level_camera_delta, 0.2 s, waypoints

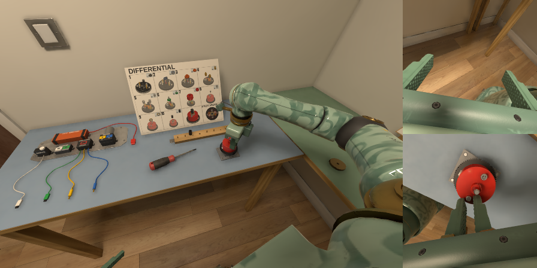R 125 443 386, -1 100 1, 52 0 86, 13. L -211 625 40, 45 52 73, 88 -9 -47, 110. Base. Camera 1323, 0 71 71, 100 0 0

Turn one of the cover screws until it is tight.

R501500501500491500500 L500500500 B500500500
